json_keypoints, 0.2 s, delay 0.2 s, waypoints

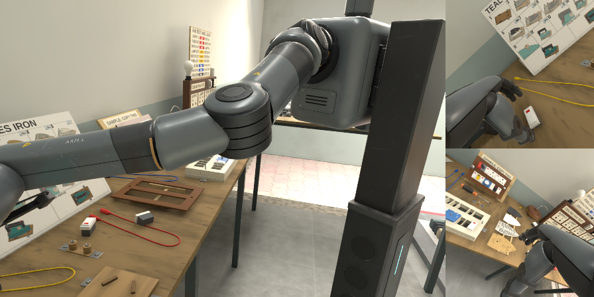R 540 -302 231, -2 0 -100, 94 34 -2, 96, tips 17 -13 122, 29 106 123, 6 107 125, -18 107 121. L 232 805 78, 0 -1 -100, -89 -45 0, 72, tips 17 -2 124, 28 -90 125, 6 -91 125, -13 -40 67. Base. Camera -320 778 463, 70 -65 -30, -67 -74 6
{"right": {"points": [542.2, -301.9, 351.0, 485.7, -321.6, 231.9, 594.6, -281.9, 230.2], "thumb": [16.9, -13.0, 121.9], "index": [29.1, 106.1, 123.4], "middle": [5.6, 106.9, 124.8], "ring": [-18.0, 106.9, 121.0]}, "left": {"points": [231.9, 806.0, 198.0, 190.8, 784.4, 78.2, 272.8, 825.3, 77.8], "thumb": [16.8, -2.4, 123.9], "index": [27.5, -90.3, 125.0], "middle": [5.6, -90.7, 124.8], "ring": [-13.1, -40.4, 66.6]}, "base": [0.0, 0.0, 0.000]}

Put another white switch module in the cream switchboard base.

{"right": {"points": [541.7, -301.3, 351.0, 486.1, -322.5, 231.7, 594.5, -281.3, 230.2], "thumb": [16.8, -12.7, 121.9], "index": [29.1, 105.9, 123.5], "middle": [5.6, 106.4, 124.7], "ring": [-18.0, 106.8, 121.1]}, "left": {"points": [232.4, 805.8, 192.8, 192.9, 785.5, 73.0, 271.3, 824.7, 72.6], "thumb": [16.8, -5.4, 123.9], "index": [27.5, -86.3, 125.0], "middle": [5.6, -85.7, 124.8], "ring": [-13.5, -40.4, 66.4]}, "base": [0.2, 0.1, 0.000]}
